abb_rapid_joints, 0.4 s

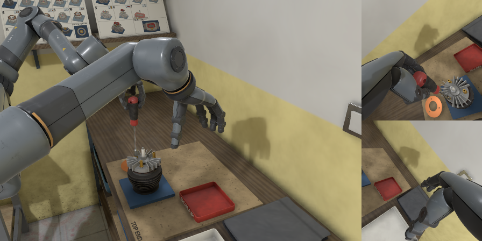R joints 68 111 -45 119 112 -65 13, 515 -334 418, 0 0 -100, 94 35 0, 96, tips 17 -13 122, 29 106 123, 6 107 125, -18 107 121. L joints 124 69 -99 134 82 -72 97, 492 53 352, -1 0 -100, -100 -8 1, 23, tips 16 -27 123, 26 -70 125, 6 -64 123, -13 -42 57. Torso joints 723. Base. Camera 222 -862 738, 40 81 -43, 89 -45 -2
T_ROB_R: MoveAbsJ [68.4,111.4,-44.6,119.2,111.5,-64.8,12.6], vmax, fine, tool0;
T_ROB_R: g_MoveTo 96.0;
T_ROB_R: Set_thumb [16.9,-12.8,121.9];
T_ROB_R: Set_index [29.1,106.0,123.5];
T_ROB_R: Set_middle [5.6,107.1,124.6];
T_ROB_R: Set_ring [-18.0,106.9,121.1];
T_ROB_L: MoveAbsJ [124.3,69.5,-99.3,134.5,82.3,-71.8,96.6], vmax, fine, tool0;
T_ROB_L: g_MoveTo 23.4;
T_ROB_L: Set_thumb [16.1,-27.2,123.0];
T_ROB_L: Set_index [25.7,-70.5,125.0];
T_ROB_L: Set_middle [5.6,-63.8,122.8];
T_ROB_L: Set_ring [-13.5,-41.9,57.1];
Set_torso [723.2];
Set_base [0.0,0.0,0.0];

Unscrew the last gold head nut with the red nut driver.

T_ROB_R: MoveAbsJ [68.4,111.3,-44.6,119.1,111.5,-64.7,12.6], vmax, fine, tool0;
T_ROB_R: Set_thumb [16.8,-12.7,121.9];
T_ROB_R: Set_index [29.1,105.9,123.5];
T_ROB_R: Set_middle [5.6,107.0,124.6];
T_ROB_R: Set_ring [-18.0,106.8,121.1];
T_ROB_L: MoveAbsJ [129.5,48.5,-100.2,116.6,105.1,-98.2,143.2], vmax, fine, tool0;
T_ROB_L: g_MoveTo 8.8;
T_ROB_L: Set_thumb [17.9,-34.7,121.4];
T_ROB_L: Set_index [25.2,-63.6,123.5];
T_ROB_L: Set_middle [5.6,-62.9,122.5];
T_ROB_L: Set_ring [-13.5,-43.2,56.8];
Set_base [0.0,-0.1,0.0];
